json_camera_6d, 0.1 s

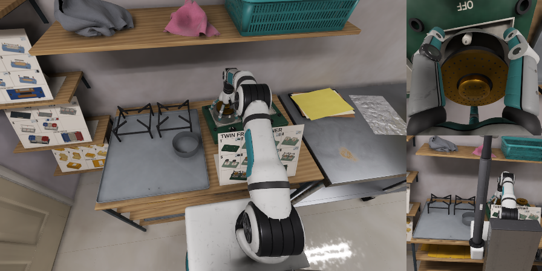R 143 -165 1098, 0 59 81, -69 -58 43, 158, tips 0 -89 147, 84 -27 147, 52 71 147, -52 71 147, -83 -27 147. Base. Camera 896, 0 -59 -81
{"arm": {"position": [0.143, -0.165, 1.098], "rotation": [-0.722, 0.557, -0.410, -0.692, -0.582, 0.427], "gripper": 0.158, "thumb": [0.000, -0.089, 0.147], "index": [0.084, -0.027, 0.147], "middle": [0.052, 0.071, 0.147], "ring": [-0.052, 0.071, 0.147], "little": [-0.083, -0.027, 0.147]}, "base": [0.000, 0.000, 0.000]}

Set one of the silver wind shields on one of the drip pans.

{"arm": {"position": [0.142, -0.169, 1.091], "rotation": [-0.722, 0.558, -0.409, -0.692, -0.582, 0.427], "gripper": 0.158, "thumb": [0.000, -0.090, 0.147], "index": [0.085, -0.027, 0.147], "middle": [0.052, 0.072, 0.147], "ring": [-0.052, 0.071, 0.147], "little": [-0.085, -0.028, 0.147]}, "base": [0.000, 0.000, 0.000]}
